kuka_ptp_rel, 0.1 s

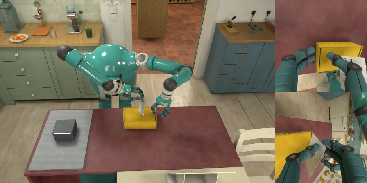R joints 149 34 -120 105 -138 -22 -101, 376 206 194, -14 83 -55, 0 55 83, 6, tips 0 -12 145, 12 11 146, -12 11 146. L joints 82 82 -42 98 -74 99 -52, 482 312 145, 0 -20 -98, -2 -98 20, 29, tips 0 24 145, 12 -22 147, -12 -22 146. Torso joints 437. Base. Camera 1412 144 1113, -76 3 -64, 4 100 0

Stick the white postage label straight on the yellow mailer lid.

R: PTP_REL {A1 0.13, A2 -0.30, A3 -0.22, A4 -0.46, A5 -0.24, A6 -0.59, A7 0.20}
L: PTP_REL {A1 -0.04, A2 0.02, A3 0.00, A4 -0.07, A5 0.00, A6 -0.02, A7 -0.09}
L: GRIP(29.9)
